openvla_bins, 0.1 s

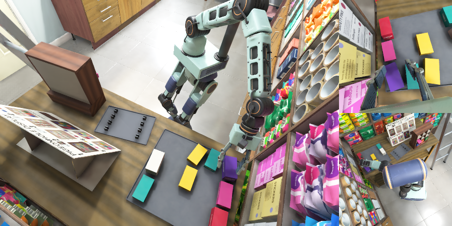R 250 220 722, -21 86 47, -94 -30 14, 67. Base. Camera 1656, 7 -57 -82

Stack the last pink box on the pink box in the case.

131 135 127 128 128 128 124 128 128 128
